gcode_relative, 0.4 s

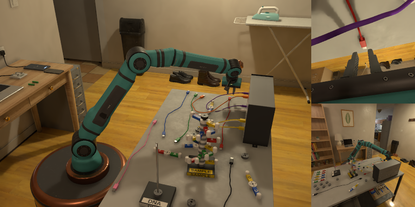R 827 544 62, -1 44 -90, -100 -1 0, 24. Base. Camera 917 -1151 897, -29 82 -49, 95 32 -2

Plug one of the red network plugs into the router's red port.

G91 G1 X-0.1 Y1.3 Z-4.5
